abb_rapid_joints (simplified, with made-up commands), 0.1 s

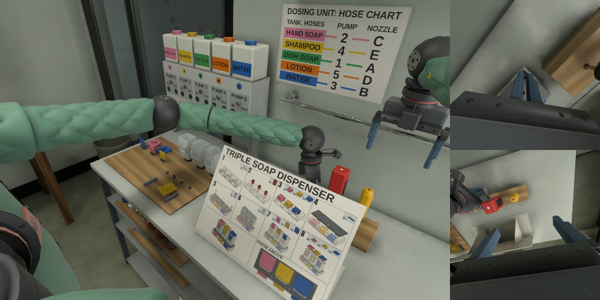R joints 99 57 -87 95 -85 100 -142, 813 -404 350, 0 0 -100, 0 -100 0, 110. L joints 80 6 -90 66 81 -72 1, 910 -197 61, 10 -17 -98, -86 -50 0, 8. Torso joints 615. Base. Camera 163 -458 669, 62 58 -52, 68 -73 0
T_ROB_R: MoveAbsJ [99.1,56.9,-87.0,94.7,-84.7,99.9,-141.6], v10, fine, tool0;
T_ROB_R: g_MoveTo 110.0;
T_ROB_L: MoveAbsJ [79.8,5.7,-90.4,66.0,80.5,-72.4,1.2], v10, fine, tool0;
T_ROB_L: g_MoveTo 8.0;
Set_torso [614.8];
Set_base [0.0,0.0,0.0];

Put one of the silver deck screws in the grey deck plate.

T_ROB_L: MoveAbsJ [79.6,5.6,-90.4,66.0,80.4,-72.3,1.2], v30, fine, tool0;
T_ROB_L: g_MoveTo 0.1;
